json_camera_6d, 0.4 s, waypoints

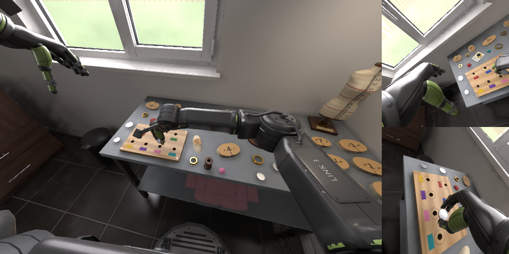R -141 57 581, 0 72 70, -61 -55 56, 25, tips 15 26 124, 24 66 125, 6 66 125, -10 43 56, -22 42 51. L -362 -141 381, 0 71 70, -13 70 -71, 96, tips 15 12 123, 21 -106 124, 4 -106 125, -13 -107 122, -28 -104 102. Base. Head 7 45. Camera 529, 0 -71 -70
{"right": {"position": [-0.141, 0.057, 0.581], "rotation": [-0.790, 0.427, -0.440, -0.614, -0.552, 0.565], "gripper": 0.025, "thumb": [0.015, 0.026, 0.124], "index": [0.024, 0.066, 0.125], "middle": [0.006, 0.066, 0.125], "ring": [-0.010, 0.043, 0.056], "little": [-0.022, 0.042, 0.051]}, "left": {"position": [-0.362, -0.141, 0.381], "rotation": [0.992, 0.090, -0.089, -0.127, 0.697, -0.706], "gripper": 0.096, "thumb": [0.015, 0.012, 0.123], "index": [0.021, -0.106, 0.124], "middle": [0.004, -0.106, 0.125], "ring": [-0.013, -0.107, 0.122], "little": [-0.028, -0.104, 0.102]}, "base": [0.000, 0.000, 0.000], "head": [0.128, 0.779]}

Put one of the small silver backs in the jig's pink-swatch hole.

{"right": {"position": [-0.154, 0.060, 0.593], "rotation": [-0.784, 0.427, -0.450, -0.621, -0.551, 0.558], "gripper": 0.010, "thumb": [0.016, 0.041, 0.120], "index": [0.022, 0.058, 0.123], "middle": [0.006, 0.059, 0.122], "ring": [-0.010, 0.044, 0.056], "little": [-0.021, 0.041, 0.052]}, "left": {"position": [-0.361, -0.141, 0.381], "rotation": [0.992, 0.090, -0.089, -0.127, 0.697, -0.706], "gripper": 0.096, "thumb": [0.015, 0.012, 0.123], "index": [0.021, -0.106, 0.124], "middle": [0.004, -0.106, 0.125], "ring": [-0.013, -0.107, 0.122], "little": [-0.028, -0.104, 0.102]}, "base": [0.000, 0.000, 0.000], "head": [0.128, 0.779]}
